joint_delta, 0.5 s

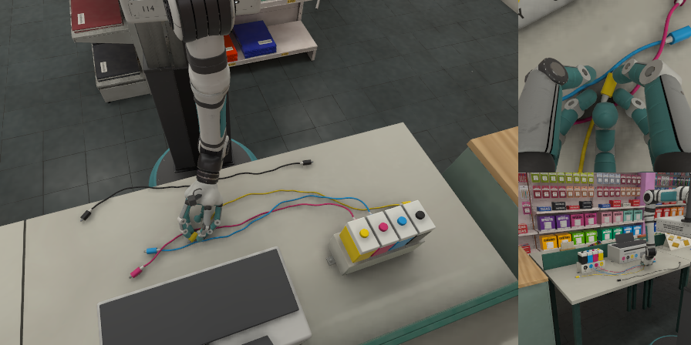R joints -9 83 106 31 -56 152, 551 -27 16, 66 -32 -67, -75 -28 -60, 29, tips 0 -29 147, 27 -9 146, 12 13 146, 13 -17 93, -16 -6 146. Torso joints 940. Camera 920 45 897, -51 13 -85, 19 98 4

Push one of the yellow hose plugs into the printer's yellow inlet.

R492503496516505496499t500501499i500500500m496499500r500500500l497504502
